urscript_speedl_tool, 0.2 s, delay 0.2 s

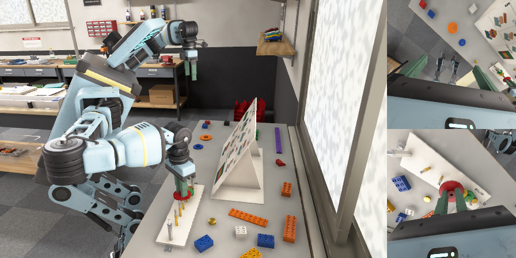R -66 549 728, 0 100 0, -58 0 81, 18. L -28 282 1278, 0 100 0, 28 0 -96, 110. Base. Camera 638, -2 41 91, 100 5 0

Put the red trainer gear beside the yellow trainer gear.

speedl(in_tool([0.000, 0.000, 0.025, 0.00, 0.00, 0.00]), a=5) # right
rq_move(234) # right
speedl(in_tool([0.000, 0.000, 0.000, 0.00, 0.00, 0.00]), a=5) # left
rq_move(0) # left
set_base([0.000, 0.000, 0.00])
